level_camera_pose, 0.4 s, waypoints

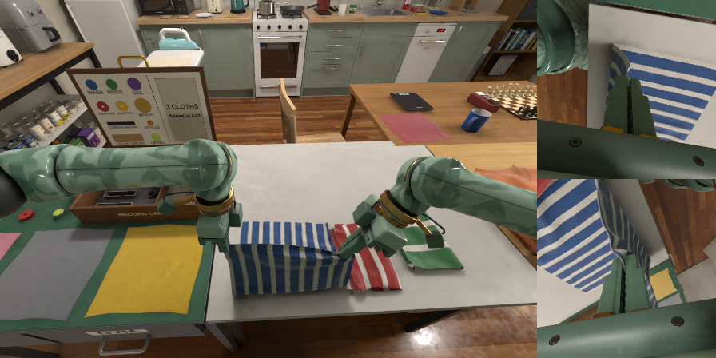R 164 436 213, -46 88 -14, -19 -25 -95, 2. L -97 439 227, 0 99 -15, 4 15 99, 2. Base. Head 0 46. Camera 1377, 0 72 70, 100 0 0
R541609303454588486481475405002 L476610307500599485504515599002 B500500500 E500500

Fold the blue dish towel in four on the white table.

R541620303454588486481475405000 L476621307500599485504515599000
